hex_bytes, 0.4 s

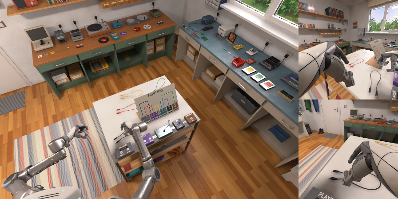R -245 1269 628, -49 84 -23, -50 -6 86, 14, tips 16 30 123, 18 73 123, 7 47 80, -11 44 71. L -500 1156 574, 66 71 25, -5 37 -93, 14, tips 16 -29 122, 18 -72 124, 7 -47 80, -11 -44 71. Base. Camera 1408, -1 79 61, 100 2 0

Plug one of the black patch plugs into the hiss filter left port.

6C89F2BBC98A7C16C3DD6800800800800800800800800800800800800800800800800800800DD08008008008008008008008008008008008007FF8007FD
